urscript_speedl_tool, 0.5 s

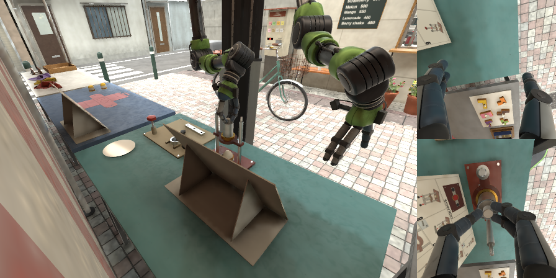R 65 340 716, 1 100 3, 72 -3 69, 13, tips 0 -15 145, 12 15 147, -12 14 146. L 383 326 452, 0 100 0, 90 0 44, 126, tips 0 75 145, 12 -74 147, -12 -74 147. Base. Camera 1358, -2 52 85, 100 4 0

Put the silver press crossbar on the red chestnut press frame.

speedl(in_tool([0.010, -0.027, -0.056, -0.04, 0.00, 0.04]), a=5) # right
rq_move(168) # right
set_thumb([0.000, -0.027, 0.001]) # right
set_index([0.000, 0.025, 0.000]) # right
set_middle([0.000, 0.026, 0.001]) # right
speedl(in_tool([0.000, 0.000, 0.000, 0.00, 0.00, 0.00]), a=5) # left
rq_move(0) # left
set_thumb([0.000, 0.000, 0.000]) # left
set_index([0.000, 0.000, 0.000]) # left
set_middle([0.000, 0.000, 0.000]) # left
set_base([0.000, 0.000, 0.000])
